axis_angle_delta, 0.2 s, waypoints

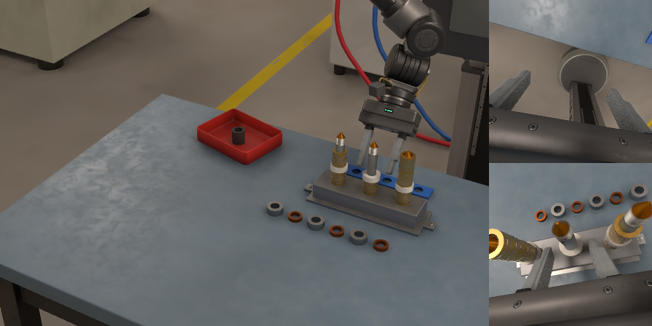R 531 -127 949, 64 -2 -77, -4 -100 0, 50. L 347 215 1117, 0 0 -100, 0 -100 0, 110. Base. Camera 1846 272 1851, -74 -39 -55, -46 89 -1

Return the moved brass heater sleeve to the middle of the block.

right position: -2.6 1.2 2.0; rotation: -0.98 -0.01 -0.22 0.2; gripper: 4.6
left position: 0.0 0.1 0.0; rotation: -0.51 -0.86 -0.05 0.1
base: 0.0 0.0 0.0
